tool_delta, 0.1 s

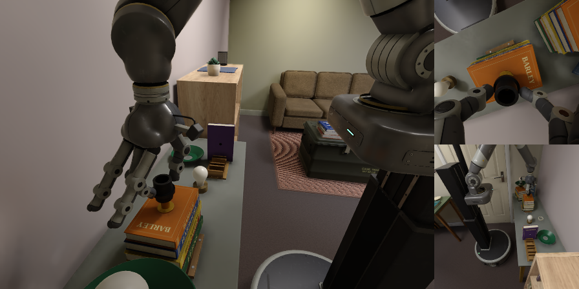R -111 274 354, -1 100 0, -56 0 -83, 44, tips 0 -34 175, 30 125 157, 0 32 178, -30 125 157. Base. Camera 510, 1 46 89, 100 -2 0

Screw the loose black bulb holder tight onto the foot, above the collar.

R500500500500500447501t500500500i500499501m500500500r500501500 B500500500
